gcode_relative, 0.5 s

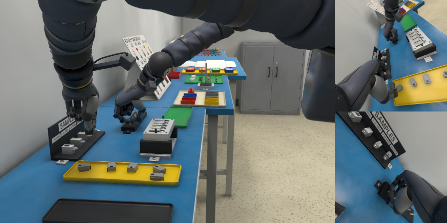R 653 -131 18, 10 -22 -97, 92 40 0, 0, tips 18 37 106, 19 53 108, 7 44 67, -10 40 60, -21 39 55. L 557 167 89, 0 0 -100, -56 83 0, 10, tips 18 -29 107, 17 -65 108, 6 -44 74, -10 -41 66, -21 -39 59. Base. Camera 73 739 331, 44 -86 -26, -89 -45 -1

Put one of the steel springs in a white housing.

T1 G91 G1 X-0.8 Y1.0 Z26.0 A0.2 B-0.4 C0.0 S0.3
T1 M100 (index) -0.5 -1.7 0.2
T1 M100 (middle) 0.1 1.1 -2.2
T1 M100 (ring) 0.1 0.8 -1.4
T1 M100 (little) -0.4 1.0 -1.2
T2 G91 G1 X0.0 Y0.0 Z0.0 A0.0 B0.0 C0.0 S10.6
